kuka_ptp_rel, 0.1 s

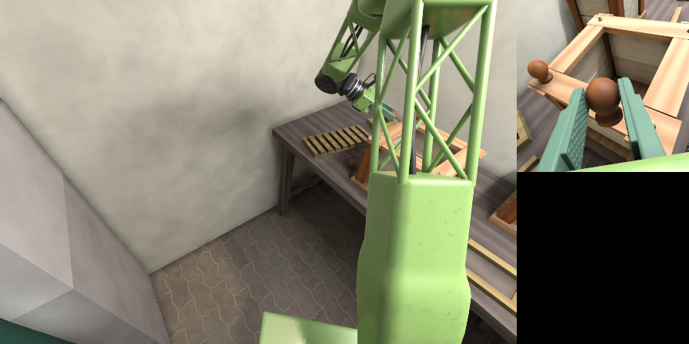R joints -8 34 107 -61 81 141, 766 -114 297, -16 -89 -42, -99 17 2, 31. Torso joints 560. Base. Camera 20 208 723, 69 12 -71, 17 -99 0

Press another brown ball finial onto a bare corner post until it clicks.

PTP_REL {A1 -0.73, A2 0.43, A3 1.89, A4 -2.67, A5 1.73, A6 2.51}
GRIP(19.1)
